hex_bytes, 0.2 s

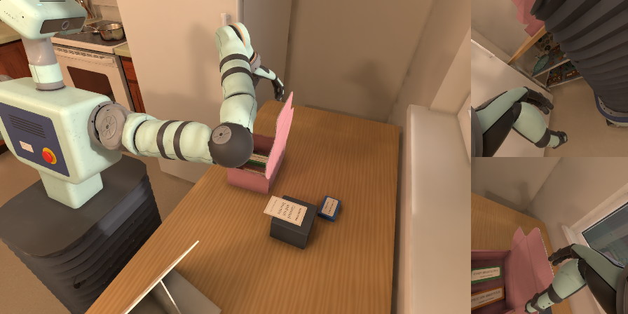R 78 371 728, 0 100 1, 96 0 28, 75, tips 13 -4 105, 18 83 105, 4 83 105. L -722 757 917, 0 100 0, -97 0 -25, 44, tips 13 -11 104, 18 -68 105, 4 -67 105. Base. Camera 1497, -1 63 77, 100 2 0

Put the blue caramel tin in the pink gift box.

6189A87997EA800A1012580080080080080080080080080080080080080080080074B800800800800800800800800800800800800
